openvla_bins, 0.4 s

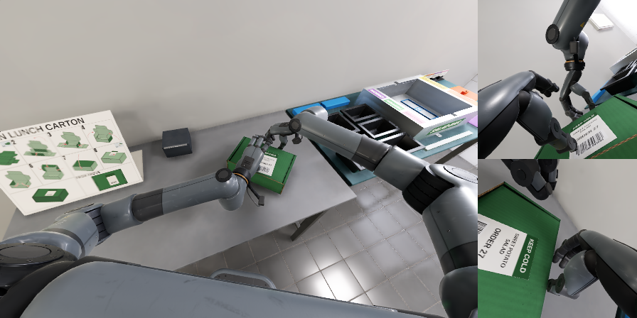R 159 -61 767, 1 61 79, -78 -49 38, 32, tips 17 23 124, 26 71 125, 6 71 125, -15 72 121. L 86 -16 650, 35 -16 92, -28 92 27, 93, tips 17 6 123, 29 -103 125, 6 -105 124, -18 -105 121. Base. Head 8 52. Camera 1445, 0 -61 -79

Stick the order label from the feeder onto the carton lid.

128 128 128 128 128 128 86 128 128 128 128 128 128 128 128 128 128 128 128 121 170 117 117 120 123 254 127 132 128 128 128 128 128 128 128 128 128 128 128 128 128 128 128
